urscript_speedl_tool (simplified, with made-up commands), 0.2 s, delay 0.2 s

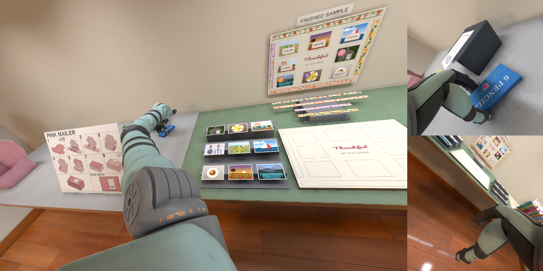R 392 352 -314, 0 100 0, 36 0 93, 66, tips 13 0 104, 18 78 106, 3 79 105. L -372 482 715, -2 100 1, 85 2 -52, 47, tips 13 -7 105, 18 -67 105, 4 -67 106. Base. Head 71 34. Camera 495, -15 61 78, 97 23 0

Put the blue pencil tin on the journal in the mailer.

right: speedl(in_tool([0.000, 0.000, 0.000, 0.00, 0.00, 0.00]), a=5)
right: rq_move(45)
right: set_thumb([0.000, 0.000, 0.000])
right: set_index([0.000, 0.000, 0.000])
right: set_middle([0.000, 0.000, 0.000])
left: speedl(in_tool([0.000, 0.000, -0.022, 0.00, 0.00, 0.00]), a=5)
left: rq_move(160)
left: set_thumb([0.000, 0.000, 0.000])
left: set_index([0.000, 0.005, -0.002])
left: set_middle([0.000, 0.005, -0.002])
set_base([0.000, 0.000, 0.00])
set_head([0.00, 0.00])
